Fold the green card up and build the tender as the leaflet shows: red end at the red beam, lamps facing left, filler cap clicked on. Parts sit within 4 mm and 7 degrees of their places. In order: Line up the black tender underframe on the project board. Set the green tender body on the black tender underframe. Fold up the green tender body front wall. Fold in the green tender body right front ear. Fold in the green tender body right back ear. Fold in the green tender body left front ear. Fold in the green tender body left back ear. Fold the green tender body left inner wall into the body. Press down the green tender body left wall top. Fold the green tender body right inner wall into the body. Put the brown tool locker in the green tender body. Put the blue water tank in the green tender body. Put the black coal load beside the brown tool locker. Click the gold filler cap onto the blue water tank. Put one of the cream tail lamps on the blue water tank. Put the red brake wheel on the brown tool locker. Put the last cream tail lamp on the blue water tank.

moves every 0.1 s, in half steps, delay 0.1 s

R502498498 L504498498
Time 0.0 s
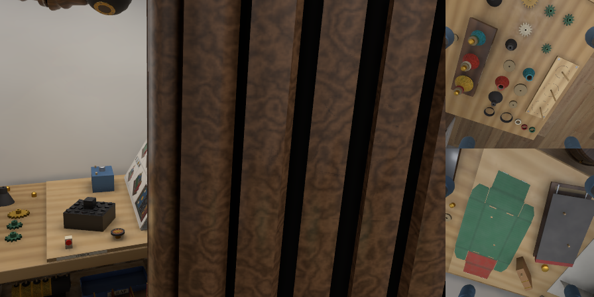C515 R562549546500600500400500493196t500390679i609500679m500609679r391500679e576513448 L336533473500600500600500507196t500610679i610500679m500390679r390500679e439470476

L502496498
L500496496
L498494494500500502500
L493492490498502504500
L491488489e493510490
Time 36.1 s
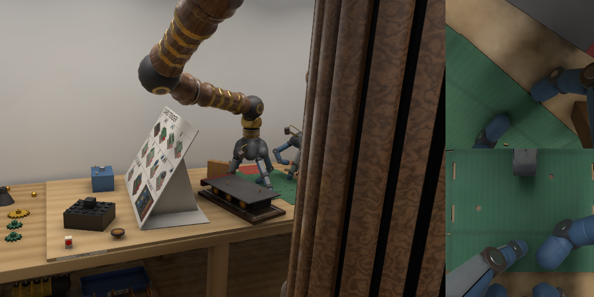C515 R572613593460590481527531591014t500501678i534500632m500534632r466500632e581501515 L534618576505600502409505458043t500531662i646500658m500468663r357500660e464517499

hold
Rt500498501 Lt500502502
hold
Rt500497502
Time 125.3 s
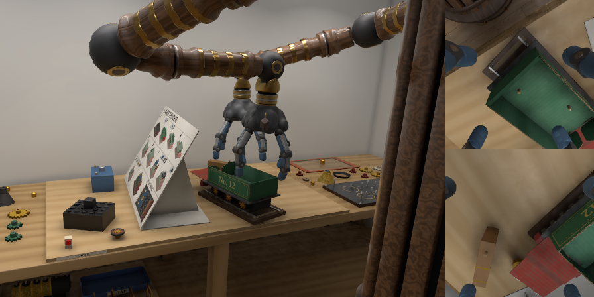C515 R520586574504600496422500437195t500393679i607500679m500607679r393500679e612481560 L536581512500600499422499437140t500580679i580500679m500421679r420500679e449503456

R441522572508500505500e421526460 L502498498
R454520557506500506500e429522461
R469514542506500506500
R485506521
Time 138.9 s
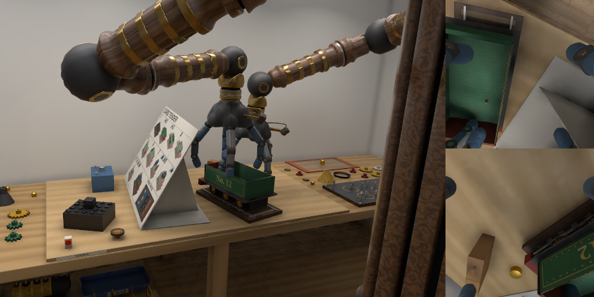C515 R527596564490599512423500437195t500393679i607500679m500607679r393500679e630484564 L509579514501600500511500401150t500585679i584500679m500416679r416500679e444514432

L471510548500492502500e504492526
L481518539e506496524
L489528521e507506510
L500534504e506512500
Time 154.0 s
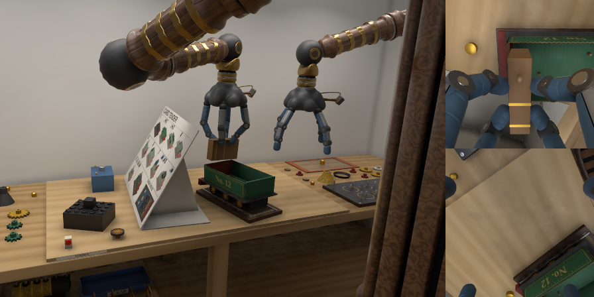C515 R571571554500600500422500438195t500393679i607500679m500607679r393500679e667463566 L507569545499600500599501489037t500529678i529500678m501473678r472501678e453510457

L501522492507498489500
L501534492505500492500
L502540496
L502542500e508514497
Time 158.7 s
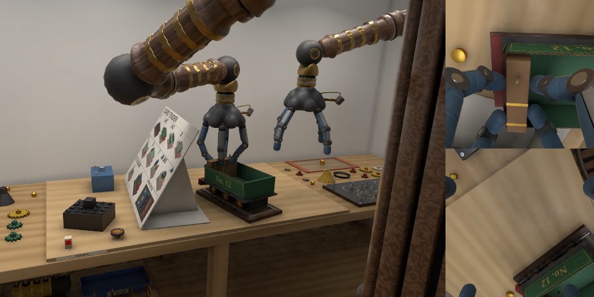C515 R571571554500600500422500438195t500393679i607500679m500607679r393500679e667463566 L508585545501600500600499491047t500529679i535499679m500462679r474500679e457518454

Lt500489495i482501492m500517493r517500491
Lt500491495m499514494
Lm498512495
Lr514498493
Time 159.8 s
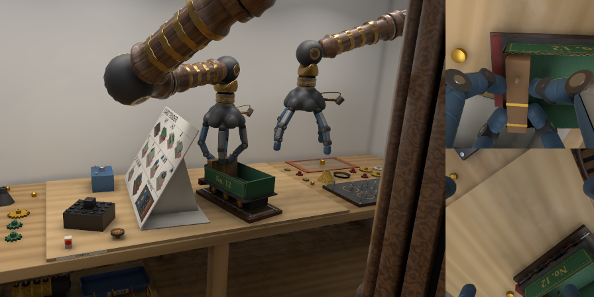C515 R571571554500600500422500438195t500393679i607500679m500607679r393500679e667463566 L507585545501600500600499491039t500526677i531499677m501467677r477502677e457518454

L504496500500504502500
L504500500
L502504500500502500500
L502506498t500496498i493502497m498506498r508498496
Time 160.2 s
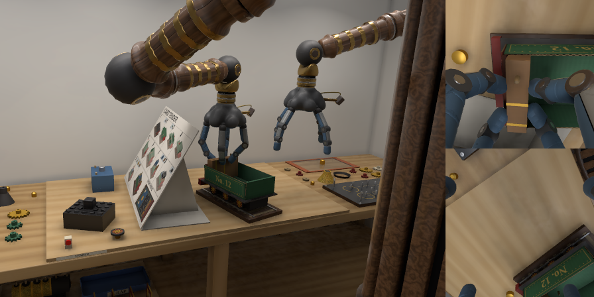C515 R571571554500600500422500438195t500393679i607500679m500607679r393500679e667463566 L508586546500600500599500489040t500526677i531499677m501467677r477502678e457518455

Lt500499500i499500500m500501500r501500500
Lt500501500i501500500m500499500r499500500
Lt500502500i502500500m500498500r499500500
Lt500502499i503501500m500497500r498499499
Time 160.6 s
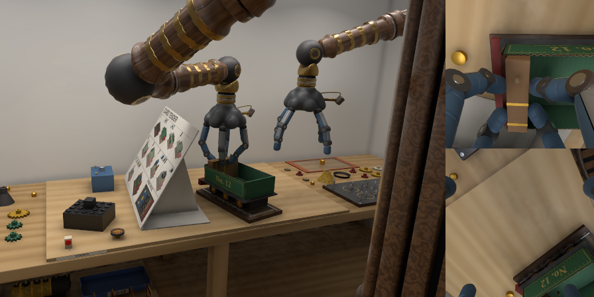C515 R571571554500600500422500438195t500393679i607500679m500607679r393500679e667463566 L508586546500600500599500489042t500528677i533498677m502466677r475502678e457518455

Lt500503499i503501500m500496500r497499499
L500502498t500510500i509501501m499490501r487498500
Lt500511502i512502502m498487502r485498501
Lt500508502i513502503m498486503r489499502
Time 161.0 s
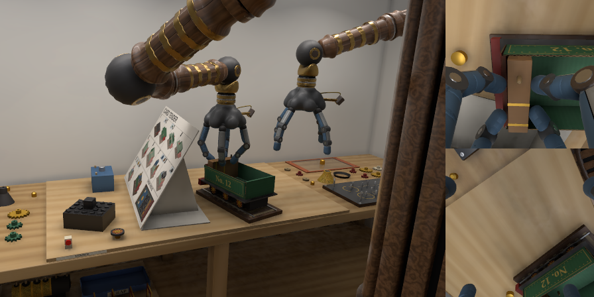C515 R571571554500600500422500438195t500393679i607500679m500607679r393500679e667463566 L508586546500600500599500489062t500538678i538499677m501457678r463500678e457518455

Li511502503m498491502
Li511502503m500501500
Li506502502m500506500
Li496500500m500507500
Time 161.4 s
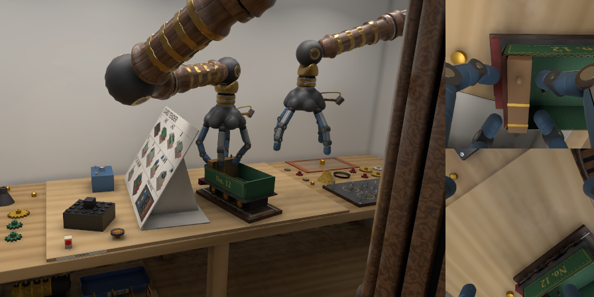C515 R571571555500600500422500438195t500393679i607500679m500607679r393500679e667463566 L508586546500600500599500489065t500540679i548501680m500455679r460500679e457518454

Li492499499m500506500
hold
R510498501 L500486498
R529500512 L500466498i498500500e493482511
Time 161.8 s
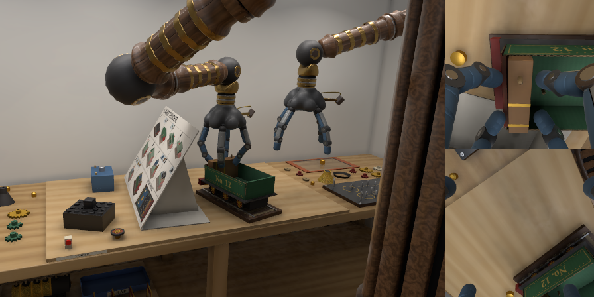C515 R572571555500600500422500438195t500393679i607500679m500607679r393500679e668463566 L508584546500600500599500489061t500540679i541500679m500460679r460500679e457518455

R552500522 L492442499t500495500i495500500m500505500r506500500e485472511
R568498527 L478424502t500490500i490500500m500510500e481464509
R568498527 L464412501500502500500t500495500i495500500m500505500r506500500e476458506
R558498524 L454406501t500495500i495500500m500505500r506500500e474452504
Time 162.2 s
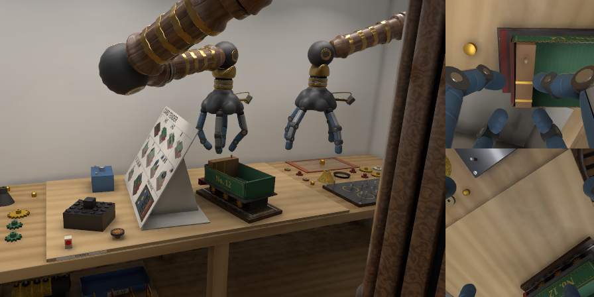C515 R586571561500600500422500438195t500393679i607500679m500607679r393500679e681461563 L502567546500600500599500488047t500533679i534500679m500467679r466500679e452510455

R537500515 L446410502500502500500i497500499m500502499r504500499e474450504
R514498505 L442416502498504500500t500494498i492500497m500508497r508500496e464428503
R502498500 L440428500498510500500t500499500i499500500m500501500r502500499e462418501
L438440502500514500500t500496498i494500498m500506498r508500498e470434494
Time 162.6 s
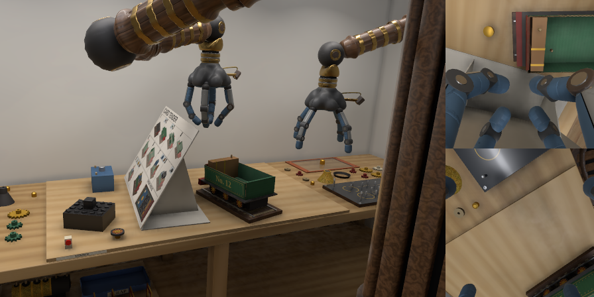C515 R589571563500600500422500438195t500393679i607500679m500607679r393500679e686460562 L491552547500600500599500484038t500528678i529500677m500471677r472500677e444496454

L438454500500520500500t500501501i501500502m500499502r498500502e479458489
L436466501500524500500t500498499i497500499m500503499r502500499e483468489
L434478501500528500500t500502501i502500501m500498501r496500501
L430488501500532500500
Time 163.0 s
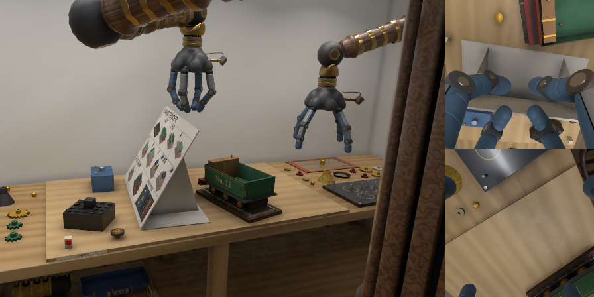C515 R589571563500600500422500438195t500393679i607500679m500607679r393500679e686460562 L477544548500600500594500467036t500528678i528500678m500472678r473500677e440488451

L430492503500534500500i502500501m500498501
L430496503500534500500r499500501
L430498503500536502500e492476495
L430498501500536502500e492474495
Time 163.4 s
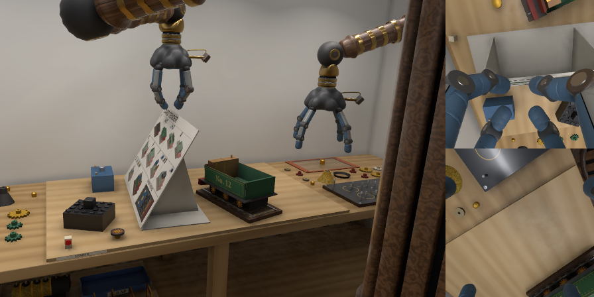C515 R589571563500600500422500438195t500393679i607500679m500607679r393500679e685460562 L461543549500600500582499443039t500529678i530500679m500471679r470500679e437484448

L430498501500536502500
L430498503500536500500
L432500503500536500500
L434502501502536502500
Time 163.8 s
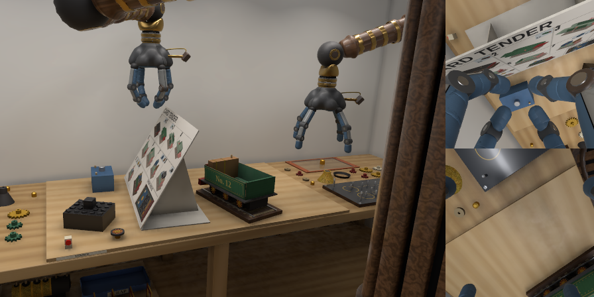C515 R589571563500600500422500438195t500393679i607500679m500607679r393500679e685460562 L443543550501600499560499420039t500529678i530500679m500471679r470500679e436480446

L436506501502536502500e498486504
L440512500500536502500
L444518502500536502500
L448526502502536502500
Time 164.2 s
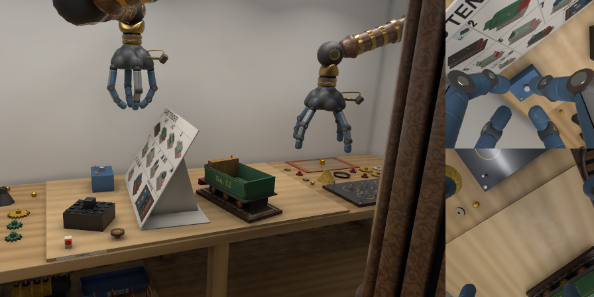C515 R589571563500600500422500438195t500393679i607500679m500607679r393500679e685460562 L429547551500600500536499407039t500529678i530500679m500471679r470500679e435478446

L452534501502536500500
L458542501500536500500
L462548501500536502500
L466554500500536502500
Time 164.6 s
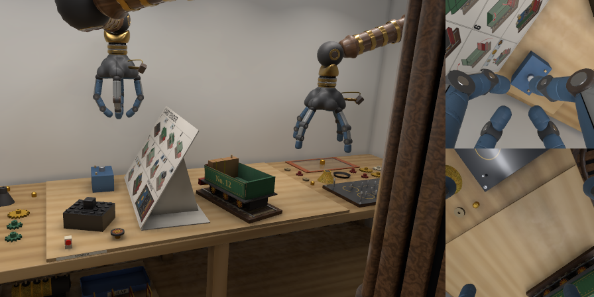C515 R589571563500600500422500438195t500393679i607500679m500607679r393500679e685460562 L420557552501600499509499400039t500529678i530500679m500471679r470500679e437481448

L470558500502536502500
L470560500502536502500
L470562498500536502500
L470562500500536502500
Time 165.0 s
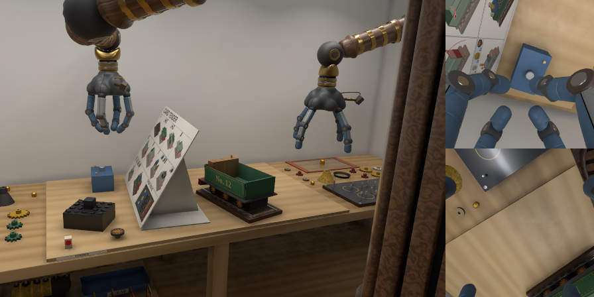C515 R589571563500600500422500438195t500393679i607500679m500607679r393500679e685460562 L413570552501600499484499401039t500529678i530500679m500471679r470500679e440487451

L472560500502534502500
L474560500502532502500
L480554499502524502500
L492548499500512502500
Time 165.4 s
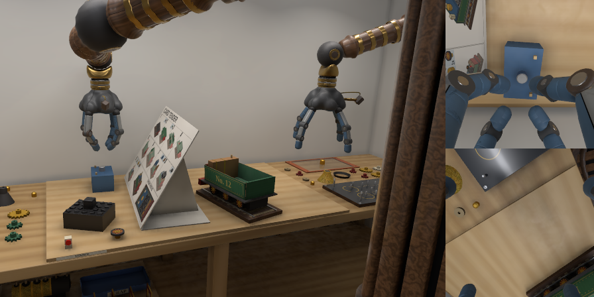C515 R589571563500600500422500438195t500393679i607500679m500607679r393500679e685460562 L407583552501600500462500408039t500529678i530500679m500471679r470500679e444492456

L500534498500504502500e518510525
hold
L502498498
hold
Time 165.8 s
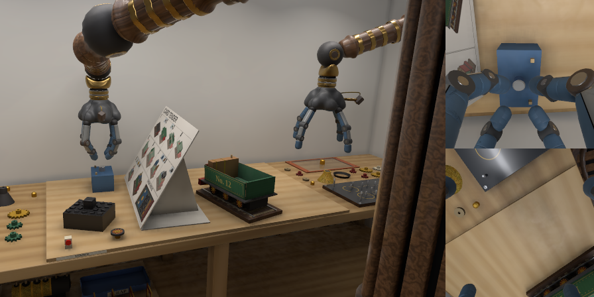C515 R589571563500600500422500438195t500393679i607500679m500607679r393500679e685460562 L407588553500600500460500408039t500529678i530500679m500471679r470500679e445493458

hold
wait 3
L504496498
hold
hold
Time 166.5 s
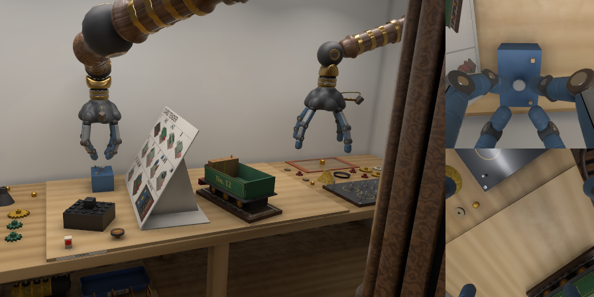C515 R589571563500600500422500438195t500393679i607500679m500607679r393500679e685460562 L407588553500600500460500408039t500529678i530500679m500471679r470500679e445493457

hold
L502512498500502500500
L502528498
L504538500
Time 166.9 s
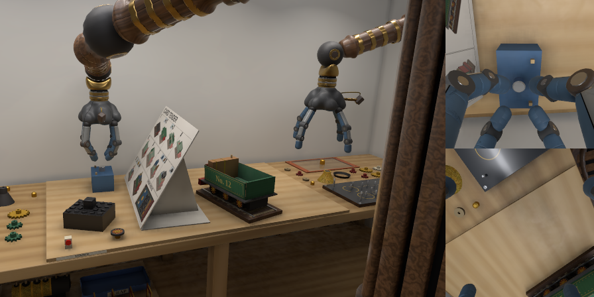C515 R589571563500600500422500438195t500393679i607500679m500607679r393500679e685460562 L407592553500600500460500409039t500529678i530500679m500471679r470500679e446495459

L504538500
L504530498
L502520496
L502510496
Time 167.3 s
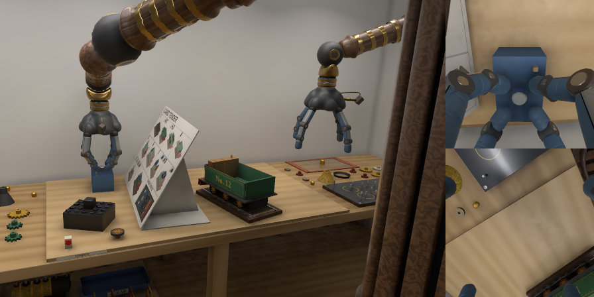C515 R589571563500600500422500438195t500393679i607500679m500607679r393500679e685460562 L407599553500600500459500409039t500529678i530500679m500471679r470500679e449498461

L504502498
hold
Lt500498500i498500500m500502500r503500500
Lt500496500i496500500m500504500r505500500
Lt500496500i495500500m500504500
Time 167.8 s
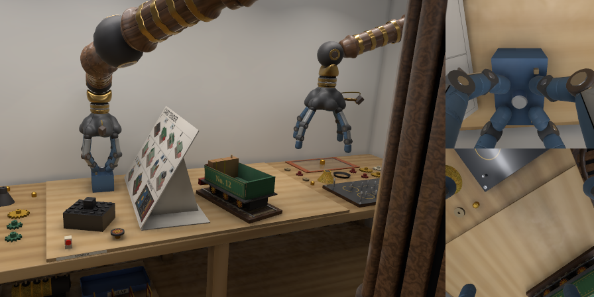C515 R589571563500600500422500438195t500393679i607500679m500607679r393500679e685460562 L407599553500600500459500409036t500528679i528500679m500472679r472500679e449499461

Lt500496500i495500500m500505500r505500500
Lt500496500i495500500m500505500r505500500
Lt500496500i495500500m500505500r505500500
Lt500496500i495500500m500505500r505500500
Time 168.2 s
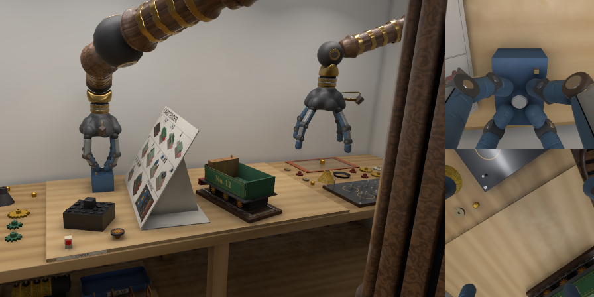C515 R589571563500600500422500438195t500393679i607500679m500607679r393500679e685460562 L407599553500600500459500409026t500523679i522500679m500477679r478500679e449499461

Lt500496500i495500500m500505500r506500500
Lt500496500i495500500m500505500r506500500
Lt500496501i495500500m500505500r506500500
Lt500496500i499500499m500500499r501499499
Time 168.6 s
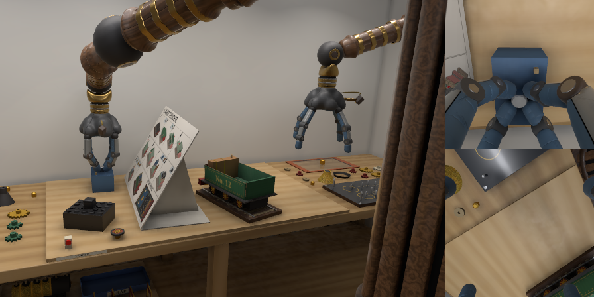C515 R589571563500600500422500438195t500393679i607500679m500607679r393500679e685460562 L407599553500600500459500409018t500519679i519500680m500481680r482501680e449498461

Lt500498499i494500497m500506497r506499497
Lt500494495i487500493m500513493r513500492
Lt500490493i481500489m500520489r519500489
Lt500489493i481500489r520500488
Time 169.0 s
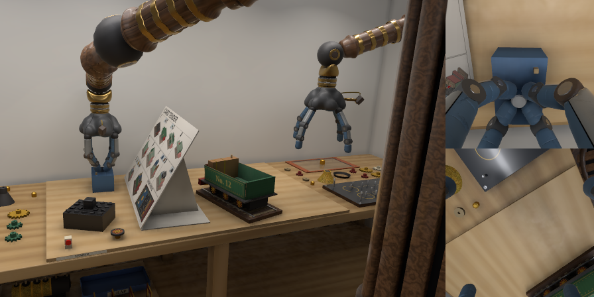C515 R589571563500600500422500438195t500393679i607500679m500607679r393500679e685460562 L407599553500600500459500409015t500517678i518500679m500483679r484501679e450499461

Lr519499489
hold
hold
L504476496
L508450495500498500500
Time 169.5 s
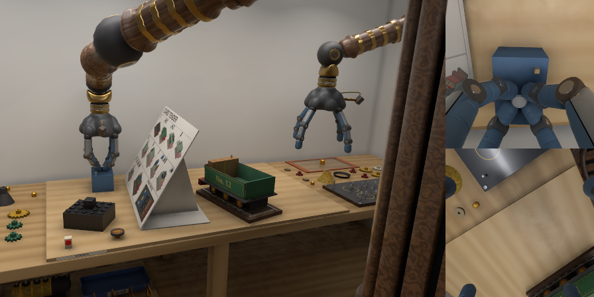C515 R589571563500600500422500438195t500393679i607500679m500607679r393500679e685460562 L407596553500600500460500409015t500517678i517500679m500483679r484501679e449498460

L524428492502488500500e472472472
L543418487500478500500e469470458
L553410482500472500500e469470462
L559410484500470498500
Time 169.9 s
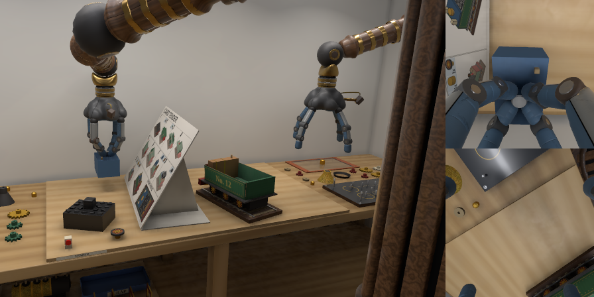C515 R589571563500600500422500438195t500393679i607500679m500607679r393500679e686460562 L416578550499600501476500403015t500517678i517500679m500483679r484501679e440492449

L559408484500468498500
L559410484500468498500
L559410484498468498500e487470487
L561410484498470496500e490470495
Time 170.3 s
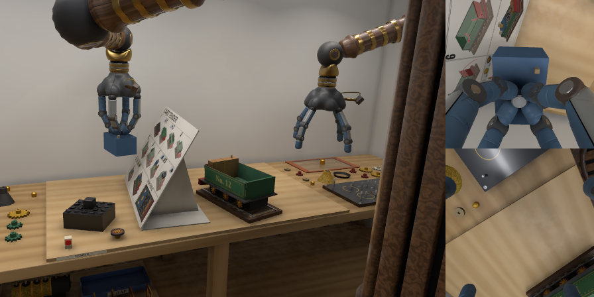C515 R589571563500600500422500438195t500393679i607500679m500607679r393500679e685460562 L429559546499600500500500400015t500517678i517500679m500483679r484501679e436486442

L561408484500470496500e492474497
L561410484500468498500e492470501
L559410484498468498500
L559410484498470498500i481498490m499518490
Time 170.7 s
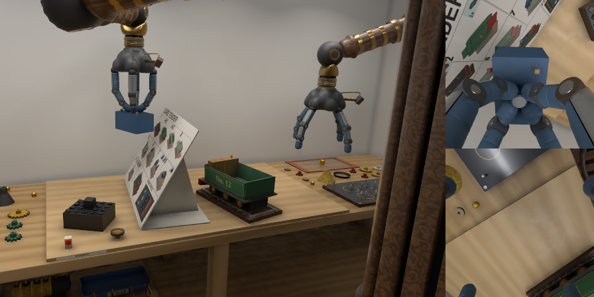C515 R589571563500600500422500438195t500393679i607500679m500607679r393500679e685460562 L441540543499600500523501403015t500517678i517500679m500483679r484501679e433480439

L561410486500470498500
L563414485500468498500e495450510
L569424483498468498500e493432509
L575434479498468498500e495426510
